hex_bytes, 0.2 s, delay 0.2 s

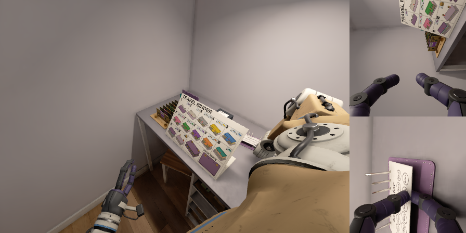R 515 641 491, 50 64 58, -39 77 -51, 0, tips 0 -5 144, 0 5 146. L -152 436 253, 15 0 99, 0 100 0, 23, tips 0 20 146, 0 -20 147. Base. Head -40 39. Camera 666, 0 63 78, 100 0 0

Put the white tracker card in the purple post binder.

8007D5804800800800FDD8007A0816800888829801801805800800800D05800800800800800800800800800800800
